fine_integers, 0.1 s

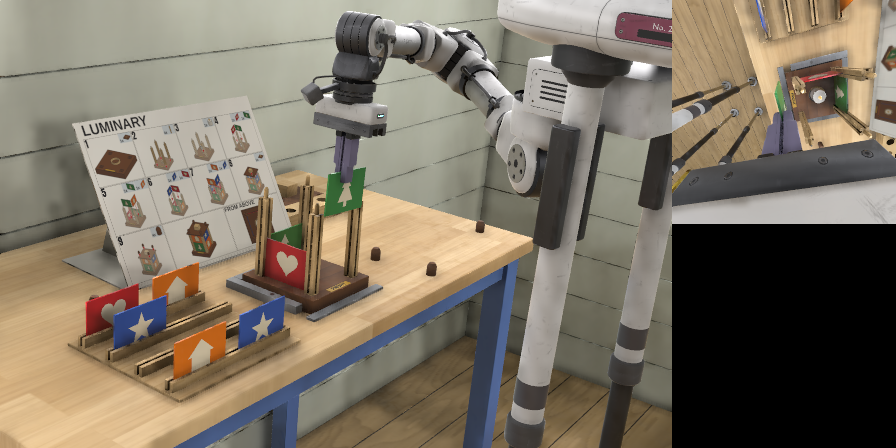R 478 217 1079, -1 7 -100, 99 12 0, 2. Base. Camera -516 1288 1509, 64 -69 -33, -71 -70 7
47828,21653,107943,-20458,-23130,-718,193,0,0,0

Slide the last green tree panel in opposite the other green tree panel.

48573,19104,108680,-20468,-23137,-703,0,-8,3,-1
